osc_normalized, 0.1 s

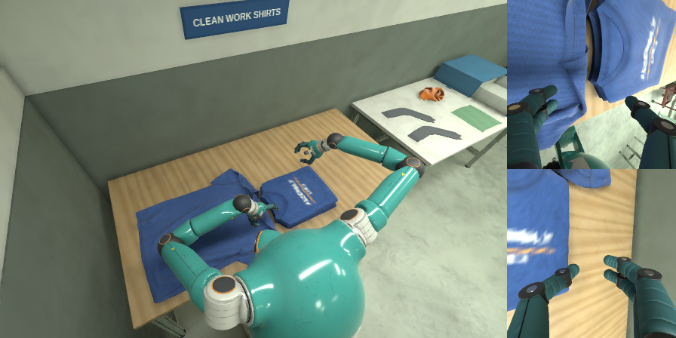R 503 -391 206, 55 22 -81, 82 6 57, 35, tips 0 -27 145, 12 26 147, -12 26 146. L 320 -86 115, 0 -54 -84, -6 -84 54, 99, tips 0 59 146, 12 -58 147, -12 -58 147. Base. Camera -116 265 1099, 55 -34 -76, -48 -88 4

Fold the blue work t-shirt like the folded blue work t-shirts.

[0.000, 0.000, 0.000, 0.000, 0.000, 0.000, 0.45, 0.000, 0.000, 0.000, 0.000, 0.000, 0.000, 0.000, 0.000, 0.000, -0.001, -0.007, -0.059, -0.006, 0.013, 0.012, -0.58, 0.000, 0.000, 0.000, 0.000, 0.000, 0.000, 0.000, 0.000, 0.000, 0.000, 0.000, 0.000]
